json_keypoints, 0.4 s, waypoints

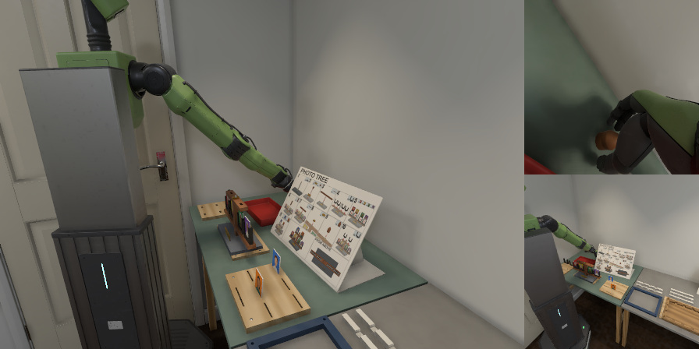R 252 -693 23, -39 -13 -91, 33 -94 0, 49, tips 15 15 124, 24 79 125, 6 78 125, -10 41 66. Base. Camera -922 -493 558, 96 -1 -28, -2 -100 -3
{"arm": {"points": [298.3, -677.4, 132.1, 240.3, -660.9, 22.7, 262.9, -726.0, 22.7], "thumb": [14.8, 14.9, 124.4], "index": [23.6, 79.1, 125.2], "middle": [5.9, 78.4, 125.0], "ring": [-10.0, 40.6, 66.2]}, "base": [0.0, 0.0, 0.000]}

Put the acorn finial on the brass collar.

{"arm": {"points": [298.8, -676.4, 128.8, 240.8, -660.3, 19.5, 263.3, -725.2, 19.6], "thumb": [14.5, 15.1, 124.5], "index": [23.6, 78.9, 125.7], "middle": [5.8, 78.6, 125.0], "ring": [-10.0, 40.6, 65.6]}, "base": [0.1, 0.0, 0.000]}
